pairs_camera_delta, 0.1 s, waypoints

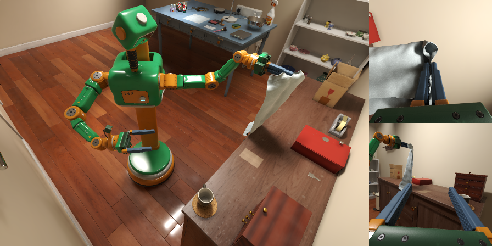R -142 70 772, 99 -9 -12, -2 73 -69, 80. L 421 -194 748, 71 50 -49, 3 -72 -69, 3. Camera 1554, 5 -69 -72

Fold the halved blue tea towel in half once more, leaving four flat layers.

R: position x=-1 y=+0 z=+0 rotation rx=+0.0 ry=-0.2 rz=+0.8 | L: position x=+2 y=+27 z=-19 rotation rx=-0.5 ry=+1.7 rz=+1.7 grip=-3
